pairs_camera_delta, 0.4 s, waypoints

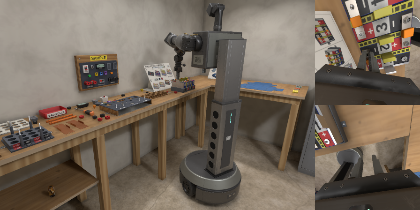R 517 -369 2111, 0 95 30, 64 -23 73, 27. L 221 -292 2056, 1 95 30, 35 28 -89, 9. Base. Camera 1321, 0 -95 -30

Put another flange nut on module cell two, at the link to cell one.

R: position x=+0 y=+0 z=+0 | L: position x=-1 y=+0 z=+0 rotation rx=-0.1 ry=-0.1 rz=+0.1 grip=+15 | base forward=+0 left=+0 turn_left=+0.0
